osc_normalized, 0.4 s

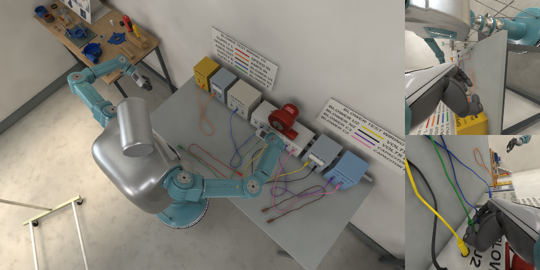R 607 -293 49, 55 1 -83, -10 99 -5, 2, tips 20 34 107, 18 57 108, 7 45 63. L 380 432 139, 58 -28 -77, 43 90 0, 13, tips 17 -27 107, 17 -67 108, 7 -44 74. Base. Camera 26 -528 1358, 23 35 -91, 68 -72 -11

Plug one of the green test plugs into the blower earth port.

[0.000, 0.000, 0.000, 0.000, 0.000, 0.000, 1.00, 0.004, 0.013, -0.016, 0.006, -0.013, -0.016, 0.000, 0.000, 0.000, 0.000, 0.000, 0.000, 0.000, 0.000, 0.000, 0.72, 0.000, 0.000, 0.000, 0.000, 0.000, 0.000, 0.000, 0.000, 0.000, 0.000, 0.000, 0.000]
